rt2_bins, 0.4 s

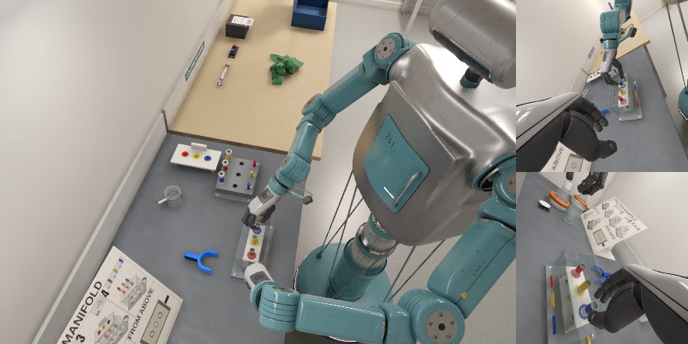R 455 -63 108, 5 0 -100, 97 23 5, 24, tips 15 28 124, 23 66 125, 7 68 125. L 533 185 211, 0 0 -100, -15 99 0, 28, tips 15 -25 125, 21 -68 125, 4 -69 125. Base. Camera 670 478 1066, -22 -59 -77, -96 27 6

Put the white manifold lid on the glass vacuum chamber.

0 140 85 151 141 132 69 181 128 127 128 128 129 128 127 128 128 128 128 128 128 128 128 180 128 128 128 128 128 128 128 128 128 128 128 128
